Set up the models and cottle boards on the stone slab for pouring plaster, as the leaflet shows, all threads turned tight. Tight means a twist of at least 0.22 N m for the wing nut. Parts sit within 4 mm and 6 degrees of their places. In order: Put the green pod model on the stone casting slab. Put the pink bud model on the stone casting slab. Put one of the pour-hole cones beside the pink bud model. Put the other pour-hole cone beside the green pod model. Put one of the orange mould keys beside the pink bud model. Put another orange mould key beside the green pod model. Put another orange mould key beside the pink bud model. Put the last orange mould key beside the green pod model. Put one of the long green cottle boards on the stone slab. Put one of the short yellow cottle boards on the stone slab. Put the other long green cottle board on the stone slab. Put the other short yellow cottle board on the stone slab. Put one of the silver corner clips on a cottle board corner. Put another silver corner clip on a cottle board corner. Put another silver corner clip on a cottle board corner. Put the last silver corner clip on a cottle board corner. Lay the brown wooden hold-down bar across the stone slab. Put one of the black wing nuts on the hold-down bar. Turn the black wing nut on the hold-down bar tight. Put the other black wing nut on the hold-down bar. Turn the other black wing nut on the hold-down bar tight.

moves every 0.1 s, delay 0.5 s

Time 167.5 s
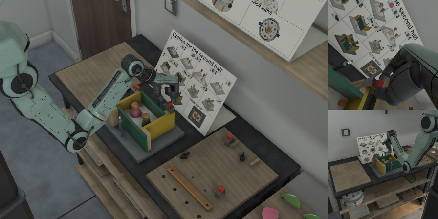C547 R506815561522594475580497560008t520536648i521573650m508554575r487552567e417803504

R500504500
R500501500
hold
R500500500
Rt501508498i501493498
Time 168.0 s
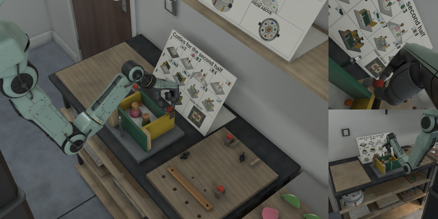C547 R506822560522594475581497559008t520536648i521573650m508554575r487552567e414804502

Rt500503499i500498499
Rt500499500i500501500
hold
Rt500499500i500501500
Rt500499500
Rt500497500i499503500
Rt500495500i499506500m500498503r500498503
Rt500496500m500499505r500497507
Rt500499500m500499510r500497508
R501499500t500503500i500498499m500500512r500498509
R505492498t500502500m500500509
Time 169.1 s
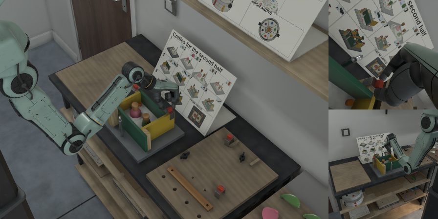C547 R507823560522594475580497559011t519534648i521575650m508554575r487552567e414804502

R512486495501499501500t501505499i501493498m500500503r500500502
R527491489503497502500t500502500i500498500m500500501r500500501
R541501483505496504500i500501500
R549506480506495505500t500504500i500498500m500500498r500500499
R551507480506494505500t500499501i500501501m500501500r500500501
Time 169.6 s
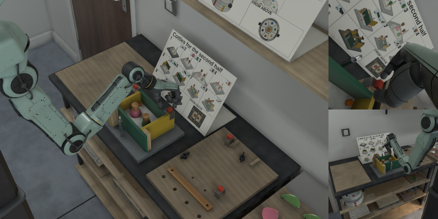C547 R507822560522594475580497559015t519532648i520579650m508552587r487548577e414804502

R551506480507493505500t500501500i500501500
R550506479507493505500t500504499i500497499m499500500r500500499
R548506480507494505500t500501500i499500500m500500501r500501500
R547506481506494505500t500499500i500501501m500500501
R543505483505495504500r500500501
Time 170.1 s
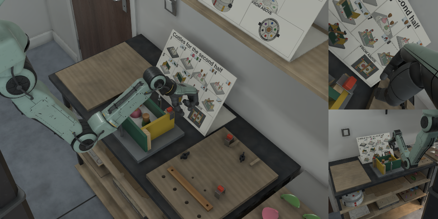C547 R526821553517597483576498565009t520536648i521576649m508552588r487548579e426801502

R537504485505496504500
R533505487504496503500
R530508489503497502500
R525511490502498502500
R515508494
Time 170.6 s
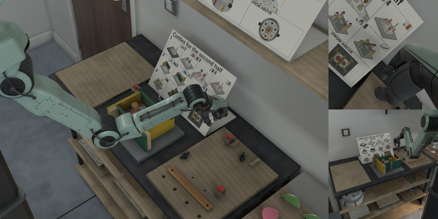C547 R555825542507600497567498574010t520536648i521577650m508553590r487549579e453787498

hold
hold
hold
hold
hold
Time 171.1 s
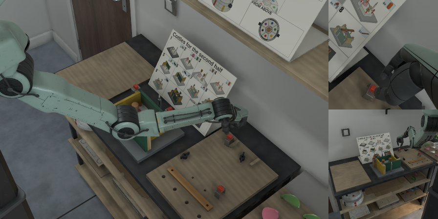C547 R569829537501600502563498577010t520535648i521577650m508553590r487548580e467774495

R501501500
R501501501
hold
hold
hold
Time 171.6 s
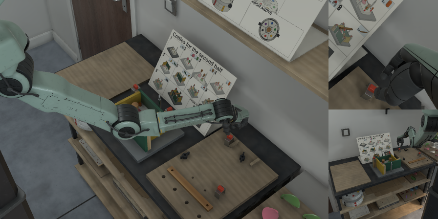C547 R569829537502600502564497577010t520535648i521577650m508553590r487548580e468773495

R500509500
R500517500501501500500
R500518500
R499515500
R499512500
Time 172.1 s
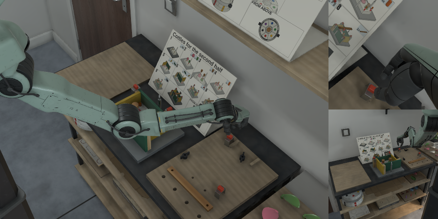C547 R570829537502600502564497577010t520535648i521577650m508553590r487548580e469772495

R500510500
R500505500
hold
Rt500501500i500498500
Rt500504500i500494500
